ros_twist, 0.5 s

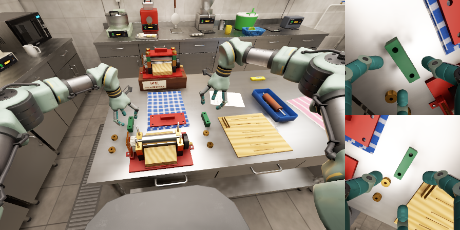R 601 -263 142, 0 11 -99, -2 -99 -11, 66, tips 0 -41 147, 35 21 147, -35 21 147. L 618 159 66, -1 -10 -99, 0 -99 10, 63, tips 0 40 147, 35 -20 146, -34 -20 146. Base. Head -7 45. Camera 109 -11 570, 70 -9 -71, -12 -99 0

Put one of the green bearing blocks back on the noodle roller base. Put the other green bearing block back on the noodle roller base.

right_twist: {linear: {x: 0.001, y: 0.000, z: -0.115}, angular: {x: 0.00, y: -0.01, z: 0.00}}
right_gripper: {position: 0.066}
right_thumb: {thumb_x: 0.000, thumb_y: 0.000, thumb_z: 0.000}
right_index: {index_x: 0.000, index_y: 0.000, index_z: 0.000}
right_middle: {middle_x: 0.000, middle_y: 0.000, middle_z: 0.000}
left_twist: {linear: {x: 0.000, y: 0.000, z: 0.000}, angular: {x: 0.00, y: 0.00, z: 0.00}}
left_gripper: {position: 0.064}
left_thumb: {thumb_x: 0.000, thumb_y: 0.000, thumb_z: 0.000}
left_index: {index_x: 0.000, index_y: 0.000, index_z: 0.000}
left_middle: {middle_x: 0.000, middle_y: 0.000, middle_z: 0.000}
cmd_vel: {linear: {x: 0.000, y: 0.000}, angular: {z: 0.000}}
head: {pan: 0.00, tilt: 0.00}
